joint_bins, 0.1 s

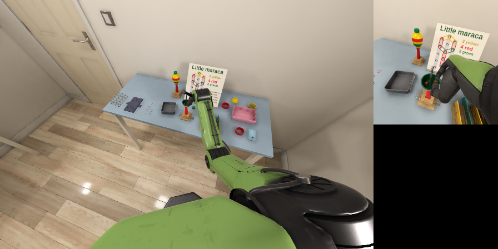R joints 29 1 85 -71 38, 669 -143 148, 21 37 -91, 87 -50 0, 0, tips 18 35 106, 19 57 108, 7 44 65, -10 42 57. Torso joints 749. Base. Head -12 55. Camera 121 -15 713, 56 -12 -82, -21 -98 0

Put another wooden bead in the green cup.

128 128 127 128 128 0 128 128 128 128 128 128 128 128 128 128 128 128 128 128 128 128 128 128
